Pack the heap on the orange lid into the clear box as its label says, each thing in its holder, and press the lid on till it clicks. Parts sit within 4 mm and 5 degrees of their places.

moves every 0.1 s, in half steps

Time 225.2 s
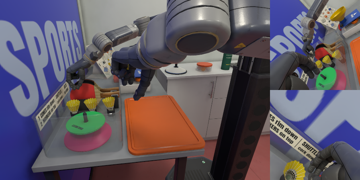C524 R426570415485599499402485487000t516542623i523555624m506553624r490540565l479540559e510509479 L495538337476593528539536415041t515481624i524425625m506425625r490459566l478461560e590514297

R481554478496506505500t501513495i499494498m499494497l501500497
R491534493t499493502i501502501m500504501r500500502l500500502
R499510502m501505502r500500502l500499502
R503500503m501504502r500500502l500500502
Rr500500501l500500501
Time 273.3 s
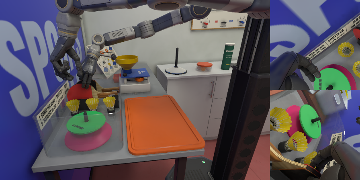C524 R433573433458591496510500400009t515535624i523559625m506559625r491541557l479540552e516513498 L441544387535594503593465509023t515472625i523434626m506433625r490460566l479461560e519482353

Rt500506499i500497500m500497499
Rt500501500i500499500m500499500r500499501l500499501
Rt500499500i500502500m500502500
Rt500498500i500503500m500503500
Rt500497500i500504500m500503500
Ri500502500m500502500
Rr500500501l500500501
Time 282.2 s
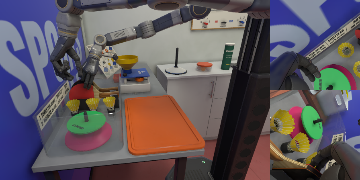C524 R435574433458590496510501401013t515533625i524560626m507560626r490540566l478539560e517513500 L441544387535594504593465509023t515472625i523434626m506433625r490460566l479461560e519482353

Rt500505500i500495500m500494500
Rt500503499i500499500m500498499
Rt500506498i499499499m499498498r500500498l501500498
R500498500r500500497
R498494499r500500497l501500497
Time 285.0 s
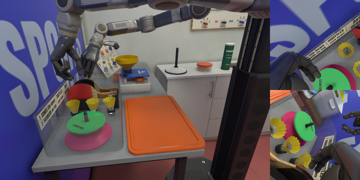C524 R437560437458590496510501400021t515529624i524564625m506565626r490540566l478539559e517506507 L441544387535594503593465509023t515472625i523434626m506433625r490460566l479461560e519482353

hold
hold
R495504526
R485512552498500499500
R485522552
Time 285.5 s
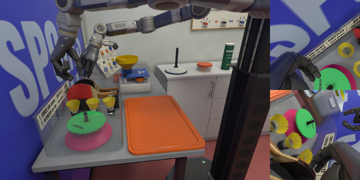C524 R435561442458591496510500400021t515529624i524564625m506565626r490540566l478539559e518507507 L441544387535594504593465509023t515472625i523434626m506433625r490460566l479461560e519482353

R490530537
R495536517
R501536502
R503536497e494512484
R502530499
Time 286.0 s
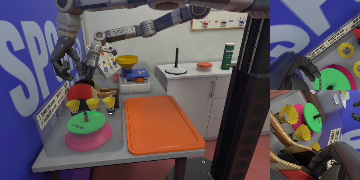C524 R433571447458591495510499401021t515529624i524564625m506565626r490540566l478539559e519512505 L441544387535594503593465509023t515472625i523434626m506433625r490460566l479461560e519482353

R502516501
R504504499
hold
R504498499
Rt500505500i500496500m500495500
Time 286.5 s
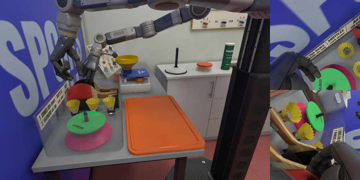C524 R433573447458591495510500401020t515529624i524564625m506565626r490540566l478539559e519513505 L441544387535594503593465509023t515472625i523434626m506433625r490460566l479461560e519482353

Ri500495500
Rt500505500i500495500m500494500
Rt500505500i500495500m500494500
Rt500500499m500494500
Rt500505498i499498499m500499498r500500499
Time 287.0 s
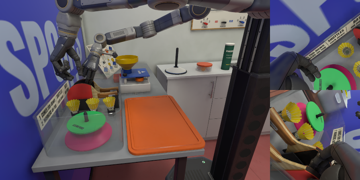C524 R433573447458591495510500401011t515532625i524557626m506557626r490540566l478539559e519513505 L441544387535594503593465509023t515472625i523434626m506433625r490460566l479461560e519482353

Rt501507498r500500497l501500498
R501496498
R498494499r500500497l500500497
R499494498t500504499m500497499
R499498496
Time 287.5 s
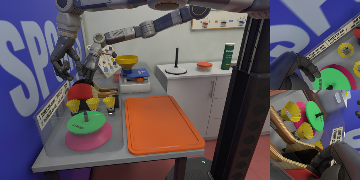C524 R432573447458591495510500401010t515534624i523559626m506559625r490540562l478539556e518513504 L441544387535594503593465509023t515472625i523434626m506433625r490460566l479461560e519482353

Rr499501499l500501499
R502498499
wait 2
Rt500502500i500499500m500499500
Rt500501500i500499500m500499500
Rt500499500i500502500m500502500
Rt500497500i500503500m500503500
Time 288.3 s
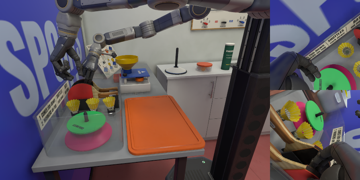C524 R432573447458591495510500401013t515533625i524560626m506560625r490541561l478540555e518513503 L441544387535594503593465509023t515472625i523434626m506433625r490460566l479461560e519482353

Rt500496500i500504500m500504500
Ri500504500r500500501l500500501
Rr500500502
Ri500501500m500501500l500500502
R506486500r500500502
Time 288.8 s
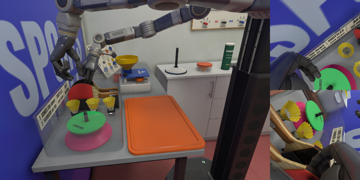C524 R432573447458591495510500401020t515529625i524564626m506564625r490541563l478540557e518513503 L441544387535594503593465509023t515472625i523434626m506433625r490460566l479461560e519482353

R515468500r500500502l500500502
R521452498r500500502
R521442491l501500501
R520448473r500500501e492470506
R528466439l501499501e489476495
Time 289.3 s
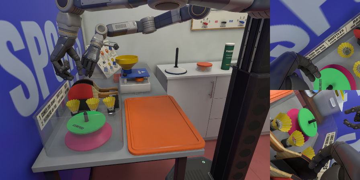C524 R437561443458591496510500400021t515529625i524564626m506564625r490541565l478540558e519508509 L441544388535594503593465509023t515472625i523434626m506433625r490460566l479461560e519482353

R528484437
R516494467
hold
hold
hold
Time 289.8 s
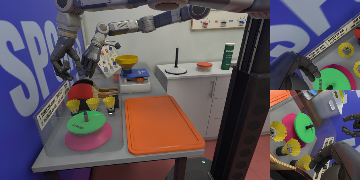C524 R439560437458591495510500400021t515529625i524564626m506564625r490541566l479539559e518506508 L441544387535594503593465509023t515472625i523434626m506433625r490460566l479461560e519482353

hold
R525518478498518485500t500506500i500495500m500495500 L531494463507516498500
R546538457496538470500i500494500 L560488428514532496500
R552540450495544465500t500507500i500494500m500494500e488492484 L568486415521540500500
R551530454493544465500t500503499i500498499m500499499 L566488423524544503500
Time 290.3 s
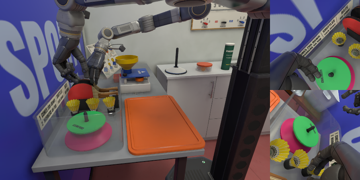C524 R449567429478598501483497402008t515536625i524558626m506558626r490541566l479539559e518505507 L452542374536593505592465483024t515472625i523434626m506433625r490460566l479461560e526482333

R558522458494544463500t500506498i500497499m500497499r500500498l500500499 L560490436524546509500e558526406
R565524462494540463500t500502499m500499499r500499500l500499500 L557490448527544514500e562534416
R556534470496526476500t500503499i500497500m500498500r500500499l500500499 L555490453526542518500e562542428
R543544479498510491500r500501498l501501498 L555492453524542524500e566550438
R526530489499502498500i500499500m500499500r500500497l501501498 L555494453523540527500e572558446
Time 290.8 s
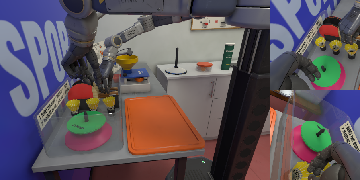C524 R463577420500600501459501409001t515540623i524555625m506556625r490541564l479540557e516504505 L467540360523596515580490441024t515472625i523434626m506433625r490460566l479461560e545492309

R509508496t500501500r500500497l500500498 L557494454521538529500e571556456
Rr500501498l500500498 L561494455518536532500e579558462
Rr500501498 L565494456516532538500e584562470
Rt500496501i500501500m500501500r500500504l500499504 L571494454513530541500e592564476
Rt500501500i500499500m500499500r500499504l500499503 L579494450508528544500e599564487
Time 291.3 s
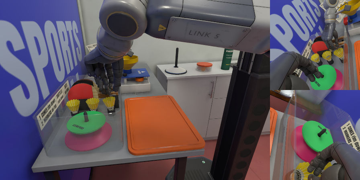C524 R464577420500600500459501409002t515539624i524555625m506556625r490541564l478539558e516505505 L483539347494596526554525420024t515472625i523434626m506433625r490460566l479461560e570509299

Rt500501500r500500501l501500501 L586494446504522543500e607560495
Rr500500497l501501498 L586496448500516537500e601550504
Rt500497501i500502500m500500501r500500502l500500501 L554498470498510522500
Rr500500502 L519500493
Rr500500502
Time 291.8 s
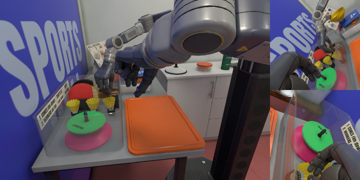C524 R464577420500600500459501409003t515538624i524556625m506556626r490540565l478539559e516505505 L497538338475593528539536415024t515472625i523434626m506433625r490460566l479461560e591520299

Rr500500501
hold
hold
R505498504
L504496501
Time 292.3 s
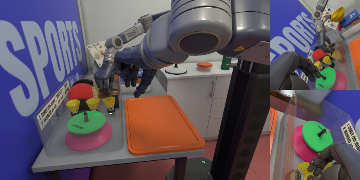C524 R464577420500600500459501409004t515538624i524556625m506556626r490540566l478539559e516505505 L497538338475593528539536415024t515472625i523434626m506433625r490460566l479461560e590520299

hold
hold
hold
hold
R502514501
R501530502498502499500
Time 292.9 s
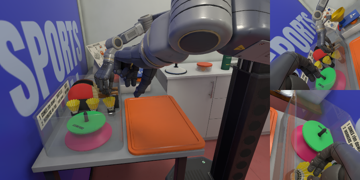C524 R464579420500600500459501409004t515538624i524556625m506556626r490540566l478539559e517506505 L497538338476593528539536415024t515472625i523434626m506433625r490460566l479461560e590520299

R501534502
R501528502
R507518498
R512508495
R518502495
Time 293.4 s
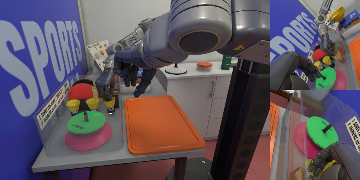C524 R465585419501600500459500409004t515538624i524556625m506556626r490540566l478539559e517510504 L497538338476593528539536415024t515472625i523434626m506433625r490460566l479461560e590520299

R520500495e496490499
R518498495
R516498494
R514500496
R511498497
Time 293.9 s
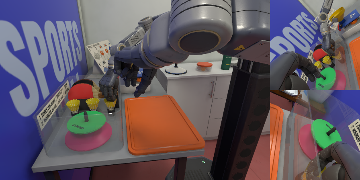C524 R469585418501600500459500409004t515538624i524556625m506556626r490540566l478539559e517508504 L497538338476593528539536415024t515472625i523434626m506433625r490460566l479461560e590520299

hold
R502498501
R493498502
R487496502
R491484502
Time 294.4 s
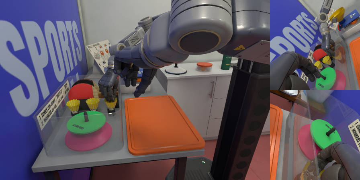C524 R468585417501600500459500409004t515538624i524556625m506556626r490540566l478539559e517509504 L497538338476593528539536415024t515472625i523434626m506433625r490460566l479461560e590520299

R498472501
R502462501
R503460503
R503472503e497482503
Re495488496
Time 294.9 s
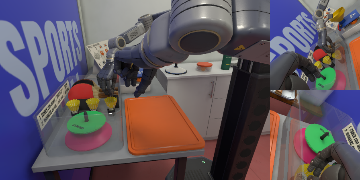C524 R467577417501600500458500409004t515538624i524556625m506556626r490540566l478539559e516504505 L497538338476593528539536415024t515472625i523434626m506433625r490460566l479461560e590520299

hold
R502500501
hold
hold
R501500502
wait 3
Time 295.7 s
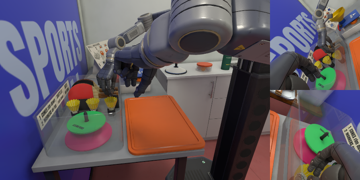C524 R467577417501600500459500409004t515538624i524556625m506556626r490540566l478539559e516503505 L497538338476593528539536415024t515472625i523434626m506433625r490460566l479461560e590520299

R461498497505522497500
R425498493510544493500
R422498490512552495500
R430500490512554501500e473464428
R438496493510554507500e477466429
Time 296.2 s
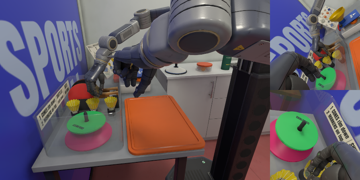C524 R451577416505600507429509430004t515538624i524556625m506556626r490540566l478539559e510497491 L497538338476593528539536415024t515472625i523434626m506433625r490460566l479461560e590519299

R445494495507552512500e483474435
R451496496503552518500e489480438
R451496496500552521500
R451498496495550524500
R449498496493548525500 L501500502
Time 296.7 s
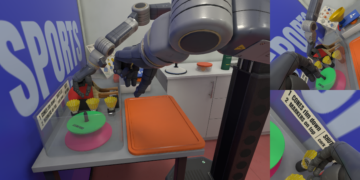C524 R435576414494599509404496473004t515538624i524556625m506556626r490540566l478539559e507493475 L497538338476593528539536415024t515472625i523434626m506433625r490460566l479461560e590519299

R443494494491548524500
R443494494491546524500
R462504495493530517500
R483512495497514510500
R496510499499506504500
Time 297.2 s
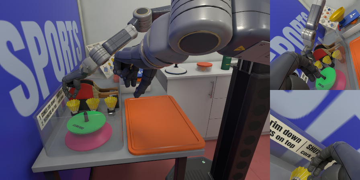C524 R422577411479598507402479505004t515538624i524556625m506556626r490540566l478539559e509500460 L497538338476593528539536415024t515472625i523434626m506433625r490460566l479461560e590520299

hold
hold
hold
R503514503
R503530505e507520483
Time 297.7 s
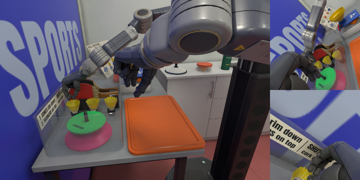C524 R422579411479597507403478506004t515538624i524556625m506556626r490540566l478539559e509502459 L497538338476593528539536415024t515472625i523434626m506433625r490460566l479461560e590520299

R503534503e509522482
R503528503
R500516508
R498506516
R494500519
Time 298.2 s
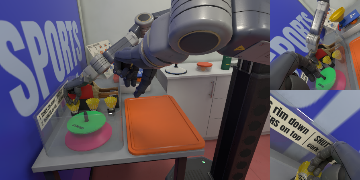C524 R421586413479597507403478506004t515538624i524556625m506556626r490540566l478539559e510506456 L497538338476593528539536415024t515472625i523434626m506433625r490460566l479461560e590520299

R494498519
R496498515
R497498510
R500498506
R504498501
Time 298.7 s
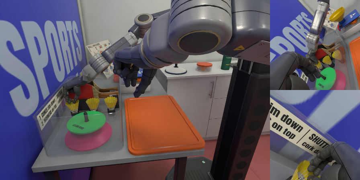C524 R420586416479597507403478506004t515538624i524556625m506556626r490540566l478539559e510507458 L497538338476593528539536415024t515472625i523434626m506433625r490460566l479461560e590520299

R507498496
R512498489
R513498485
R511498484
R510498486
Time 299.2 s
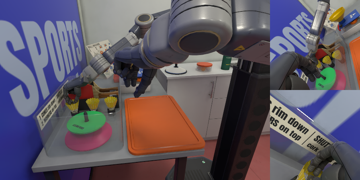C524 R421586412479597507403478506004t515538624i524556625m506556626r490540566l478539559e511507456 L497538338476593528539536415024t515472625i523434626m506433625r490460566l479461560e590520299

R512498489
R510498493
R509498496
hold
R503496505
